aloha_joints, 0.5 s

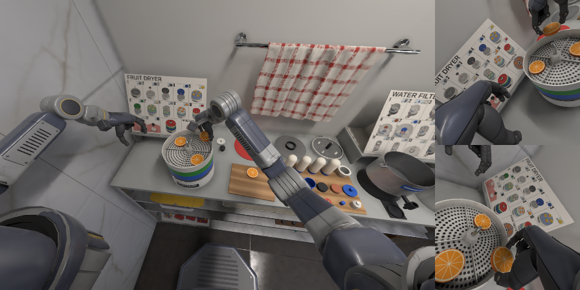R joints -9 56 -37 77 27 -85 4, 547 98 1044, 5 -4 -100, 72 69 1, 34, tips 16 11 125, 15 77 125, 6 44 64, -10 42 58, -22 41 53. L joints 80 81 -81 90 93 -64 -20, 499 382 1052, 0 0 -100, -90 44 0, 69, tips 15 -5 124, 24 -88 125, 6 -89 125, -10 -40 66, -21 -39 59. Torso joints 644. Base. Head 5 50. Camera 111 9 1501, 64 6 -77, 9 -100 0
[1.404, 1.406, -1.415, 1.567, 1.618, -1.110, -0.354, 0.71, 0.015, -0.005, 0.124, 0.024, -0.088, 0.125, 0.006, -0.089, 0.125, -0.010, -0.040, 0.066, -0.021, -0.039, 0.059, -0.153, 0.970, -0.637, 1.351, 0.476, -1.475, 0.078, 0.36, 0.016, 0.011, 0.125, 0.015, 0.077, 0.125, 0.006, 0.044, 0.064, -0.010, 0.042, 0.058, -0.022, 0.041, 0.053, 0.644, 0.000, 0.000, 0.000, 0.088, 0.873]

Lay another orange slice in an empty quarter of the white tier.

[1.404, 1.406, -1.415, 1.568, 1.618, -1.110, -0.354, 0.72, 0.015, -0.005, 0.124, 0.024, -0.089, 0.125, 0.006, -0.089, 0.125, -0.010, -0.040, 0.065, -0.021, -0.039, 0.059, -0.214, 0.908, -0.664, 1.233, 0.415, -1.308, 0.092, 0.20, 0.016, 0.019, 0.124, 0.016, 0.070, 0.125, 0.006, 0.044, 0.064, -0.010, 0.042, 0.058, -0.021, 0.041, 0.052, 0.644, 0.000, 0.000, 0.000, 0.090, 0.870]
